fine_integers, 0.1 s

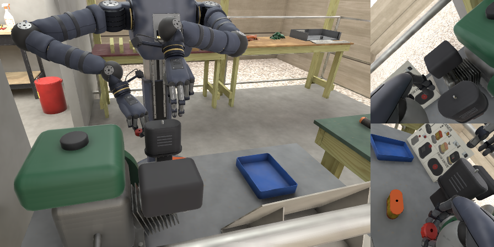R 455 -212 194, 0 1 -100, 89 46 0, 24, tips 15 27 124, 24 65 125, 6 66 126, -10 43 55, -22 42 50. L 588 -127 337, -1 2 -100, -99 12 1, 74, tips 15 -2 125, 24 -91 126, 6 -91 125, -10 -40 66, -21 -39 60. Base. Camera 1202 -332 633, -82 32 -48, 36 93 2
45514,-21197,19449,-16355,-26746,-73,2371,1492,2674,12398,2372,6508,12539,605,6583,12585,-1035,4272,5546,-2224,4157,5048,58788,-12671,33741,-20830,23415,259,7376,1503,-247,12465,2378,-9133,12569,606,-9115,12532,-968,-4037,6624,-2131,-3876,5997,0,0,0

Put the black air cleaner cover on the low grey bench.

45473,-22024,14012,-18173,-25541,-76,882,1694,4625,11789,2186,5579,12247,598,5572,12171,-1048,4296,5526,-2169,4154,5094,59467,-15532,30262,-20844,23417,114,7408,1515,-220,12476,2387,-9115,12580,683,-9132,12532,-970,-4040,6627,-2085,-3870,5946,14,0,2
